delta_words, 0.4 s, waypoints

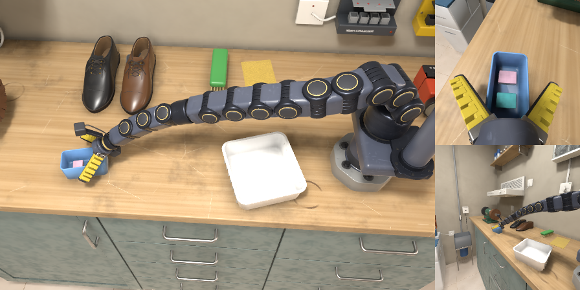R -353 837 534, -82 55 -14, -16 1 99, 88. Camera 889, 0 82 57, 100 0 0

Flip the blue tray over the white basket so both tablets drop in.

R right 0 close 67
